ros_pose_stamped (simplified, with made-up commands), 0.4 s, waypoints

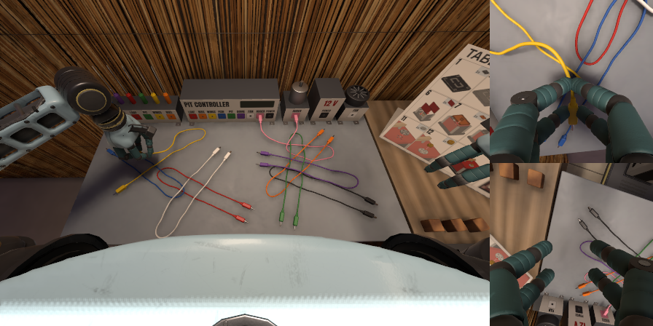R 261 -416 213, 0 0 -100, -30 95 0, 40, tips 18 -28 131, 19 28 131, -19 28 131, -19 -28 131. L 385 302 84, -1 1 -100, -99 15 1, 0, tips 18 5 131, 19 -5 132, -19 -8 131, -19 12 130. Base. Head 0 63. Camera 115 0 543, 45 0 -89, 0 -100 0
right_pose: {position: {x: 0.2614, y: -0.4156, z: 0.2133}, orientation: {x: -0.151, y: 0.989, z: 0.002, w: 0.001}}
right_gripper: {position: 0.0399}
right_thumb: {thumb_x: 0.0183, thumb_y: -0.0281, thumb_z: 0.1312}
right_index: {index_x: 0.0186, index_y: 0.0280, index_z: 0.1313}
right_middle: {middle_x: -0.0186, middle_y: 0.0283, middle_z: 0.1309}
right_ring: {ring_x: -0.0186, ring_y: -0.0285, ring_z: 0.1306}
left_pose: {position: {x: 0.3850, y: 0.3019, z: 0.0842}, orientation: {x: -0.652, y: 0.759, z: 0.005, w: 0.000}}
left_gripper: {position: 0.0000}
left_thumb: {thumb_x: 0.0183, thumb_y: 0.0054, thumb_z: 0.1309}
left_index: {index_x: 0.0186, index_y: -0.0054, index_z: 0.1319}
left_middle: {middle_x: -0.0186, middle_y: -0.0081, middle_z: 0.1305}
left_ring: {ring_x: -0.0186, ring_y: 0.0124, ring_z: 0.1303}
base: {forward: 0.0000, left: 0.0000, turn_left: 0.000}
head: {pan: -0.001, tilt: 1.101}

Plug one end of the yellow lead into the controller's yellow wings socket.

right_pose: {position: {x: 0.2608, y: -0.4162, z: 0.2131}, orientation: {x: -0.151, y: 0.989, z: 0.002, w: 0.001}}
right_gripper: {position: 0.0395}
right_thumb: {thumb_x: 0.0183, thumb_y: -0.0285, thumb_z: 0.1313}
right_index: {index_x: 0.0186, index_y: 0.0277, index_z: 0.1312}
right_middle: {middle_x: -0.0186, middle_y: 0.0280, middle_z: 0.1308}
right_ring: {ring_x: -0.0186, ring_y: -0.0291, ring_z: 0.1307}
left_pose: {position: {x: 0.4197, y: 0.2256, z: 0.0840}, orientation: {x: -0.375, y: 0.927, z: 0.001, w: 0.003}}
left_thumb: {thumb_x: 0.0184, thumb_y: -0.0320, thumb_z: 0.0981}
left_index: {index_x: 0.0186, index_y: 0.0437, index_z: 0.0744}
left_middle: {middle_x: -0.0186, middle_y: 0.0400, middle_z: 0.0787}
left_ring: {ring_x: -0.0186, ring_y: -0.0368, ring_z: 0.0815}
base: {forward: -0.0002, left: 0.0000, turn_left: 0.000}
